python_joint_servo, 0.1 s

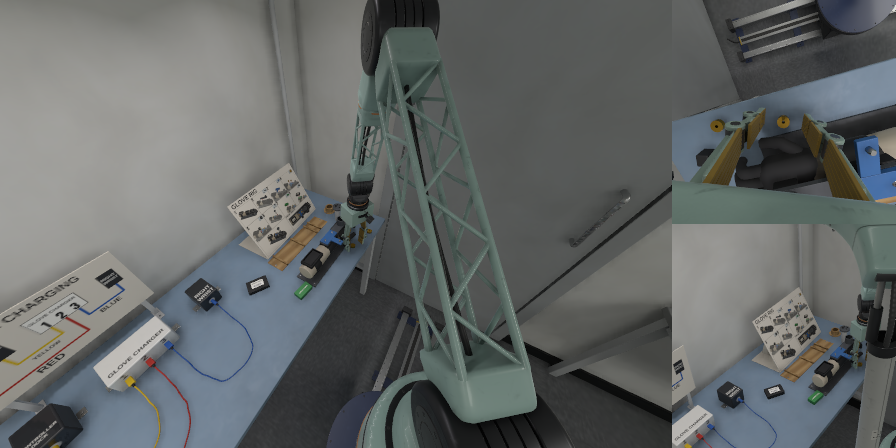R joints 6 52 112 0 16 -27, 736 -76 40, 0 0 -100, -35 94 0, 74. Torso joints 223. Base. Head -14 44. Camera 60 190 857, 70 -18 -69, -25 -97 0
arm.servo_j([0.108, 0.903, 1.961, 0.006, 0.279, -0.476])
arm.gripper.move(0.074)
torso.move(0.223)
base.move(0.000, 0.000, 0.000)
head.move(-0.252, 0.764)

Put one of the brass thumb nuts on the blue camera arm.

arm.servo_j([0.107, 0.916, 1.965, 0.002, 0.253, -0.471])
arm.gripper.move(0.042)
